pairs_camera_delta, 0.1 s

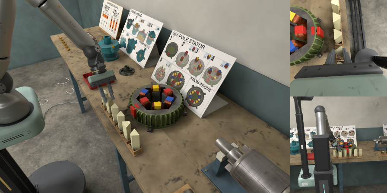R -165 10 898, 29 94 18, -86 34 -39, 25. Camera 656, -3 -79 -62

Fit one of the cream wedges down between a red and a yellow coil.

position x=+0 y=-7 z=-6 rotation rx=+0.0 ry=-0.2 rz=-0.1 grip=-25
